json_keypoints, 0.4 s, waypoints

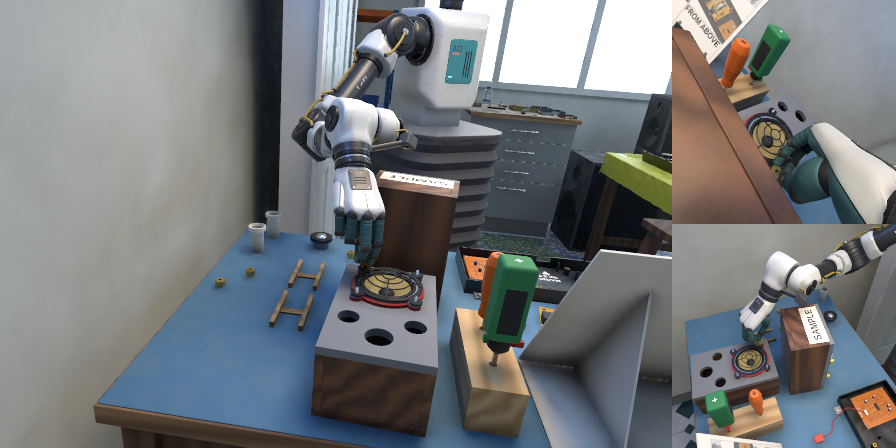R 506 -494 144, 1 -1 -100, 97 -23 1, 0, tips 10 46 121, 24 59 126, 5 54 123, -9 40 58, -21 39 53. Base. Camera 1092 -833 456, -84 41 -36, 41 91 7
{"arm": {"points": [505.6, -493.2, 264.0, 496.5, -491.8, 143.9, 516.0, -496.4, 144.1], "thumb": [9.8, 45.6, 120.6], "index": [23.9, 59.5, 125.5], "middle": [5.5, 54.4, 123.5], "ring": [-9.4, 40.3, 58.1], "little": [-20.9, 39.1, 53.0]}, "base": [0.0, 0.0, 0.000]}

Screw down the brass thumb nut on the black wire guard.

{"arm": {"points": [505.9, -491.6, 259.9, 495.1, -489.3, 139.9, 516.7, -494.6, 140.0], "thumb": [15.1, 39.0, 122.8], "index": [23.8, 57.1, 124.5], "middle": [6.3, 56.6, 124.5], "ring": [-10.4, 41.6, 57.1], "little": [-20.7, 39.6, 52.2]}, "base": [-0.5, 0.5, 0.000]}
